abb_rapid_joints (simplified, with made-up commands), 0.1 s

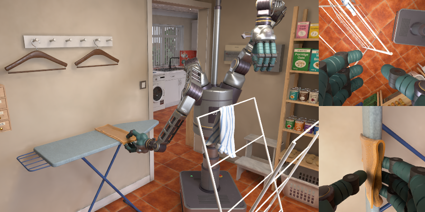R joints 8 98 -51 82 -37 59 -21, 267 -720 880, -70 -70 -14, 10 10 -99, 20, tips 0 -26 232, 37 20 235, 0 23 234, -37 20 235. L joints 10 22 40 89 -33 83 40, 638 117 1496, 5 0 -100, -99 -9 -5, 42, tips 0 37 232, 37 -34 234, 0 -34 235, -37 -34 235. Torso joints 298. Camera 2117 -471 1646, -97 0 -25, 0 100 -1
T_ROB_R: MoveAbsJ [7.7,98.3,-51.0,82.4,-36.9,58.5,-21.1], v10, fine, tool0;
T_ROB_R: g_MoveTo 20.3;
T_ROB_R: Set_thumb [0.0,-26.1,231.6];
T_ROB_R: Set_index [36.8,20.4,234.7];
T_ROB_R: Set_middle [0.0,22.5,234.3];
T_ROB_R: Set_ring [-36.8,20.2,234.6];
T_ROB_L: MoveAbsJ [10.4,21.6,40.4,89.2,-32.9,83.1,40.2], v10, fine, tool0;
T_ROB_L: g_MoveTo 41.8;
T_ROB_L: Set_thumb [0.0,36.5,231.8];
T_ROB_L: Set_index [36.8,-33.5,234.4];
T_ROB_L: Set_middle [0.0,-33.6,234.9];
T_ROB_L: Set_ring [-36.8,-33.7,234.7];
Set_torso [297.8];

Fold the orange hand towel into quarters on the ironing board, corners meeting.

T_ROB_R: MoveAbsJ [7.4,98.1,-51.0,82.7,-36.9,58.6,-21.2], v30, fine, tool0;
T_ROB_R: g_MoveTo 13.1;
T_ROB_R: Set_thumb [0.0,-22.1,231.6];
T_ROB_R: Set_index [36.9,15.4,234.7];
T_ROB_R: Set_middle [0.0,18.5,234.3];
T_ROB_R: Set_ring [-36.9,15.2,234.6];
T_ROB_L: g_MoveTo 42.8;
T_ROB_L: Set_thumb [0.0,37.2,232.1];
T_ROB_L: Set_middle [0.0,-34.6,234.7];
T_ROB_L: Set_ring [-36.9,-33.8,234.6];
